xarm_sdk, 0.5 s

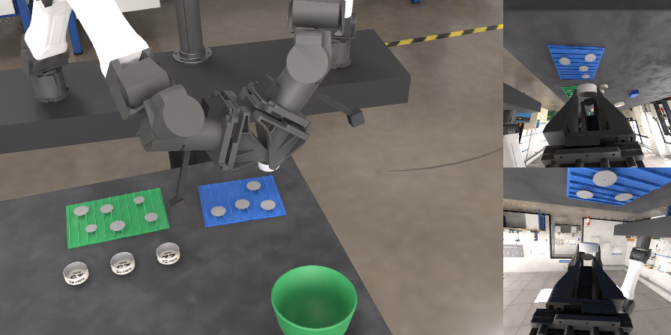R 438 69 110, -24 93 -27, -97 -24 4, 21. L 431 88 94, 12 -62 -78, 98 19 0, 34. Camera 1231 -55 675, -80 11 -59, 17 99 -4
right.set_servo_cartesian([437.6, 69.0, 110.0, 171.5, 74.2, -84.4])
right.set_gripper_position(238)
left.set_servo_cartesian([431.3, 87.6, 94.3, -179.6, 39.2, 101.3])
left.set_gripper_position(386)

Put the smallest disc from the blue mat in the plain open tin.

right.set_servo_cartesian([435.3, 69.7, 103.7, 171.2, 74.0, -84.8])
right.set_gripper_position(219)
left.set_servo_cartesian([431.2, 87.5, 94.3, -179.6, 39.2, 101.4])
left.set_gripper_position(365)
